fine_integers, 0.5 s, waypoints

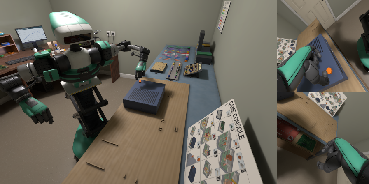R 406 -318 156, -1 1 -100, 91 42 -1, 21, tips 15 22 124, 15 72 125, 6 43 74, -10 40 66, -21 40 59. L 328 347 126, 2 -2 -100, -49 87 -3, 30, tips 15 -15 107, 16 -78 108, 6 -44 74, -10 -41 66, -21 -39 59. Base. Camera 1072 -279 644, -64 53 -55, 65 76 -1
40638,-31777,15588,-16841,-26388,-8,2110,1500,2153,12410,1524,7202,12488,605,4326,7419,-1028,4016,6578,-2131,3955,5939,32752,34734,12573,-7994,30202,-466,3046,1531,-1525,10727,1600,-7761,10788,640,-4381,7434,-996,-4054,6584,-2096,-3898,5920,0,0,0

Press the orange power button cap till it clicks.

40630,-31769,15578,-16841,-26389,-7,2124,1475,2167,12415,1513,7158,12482,599,4356,7385,-1039,4088,6501,-2099,3959,5944,27686,34743,17600,-7993,30233,-474,3015,1561,-1567,10684,1602,-7781,10783,568,-4370,7433,-1003,-4030,6554,-2063,-3901,5936,-6,16,-2
